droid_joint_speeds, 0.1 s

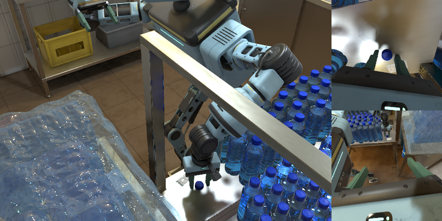R joints 109 32 -35 104 -66 89 -21, 438 -70 366, -5 81 -59, 99 13 9, 110. L joints 4 120 -9 105 -67 52 79, 409 520 17, 1 0 -100, 92 -38 0, 45. Torso joints 396. Camera 887 1053 949, -41 -64 -65, -83 55 -1

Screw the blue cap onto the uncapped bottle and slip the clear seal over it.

[0.00, 0.00, 0.00, 0.00, 0.00, 0.00, 0.00, 0.00, 0.00, 0.00, 0.00, 0.00, 0.00, 0.00, 0.00, 0.59, 0.000]
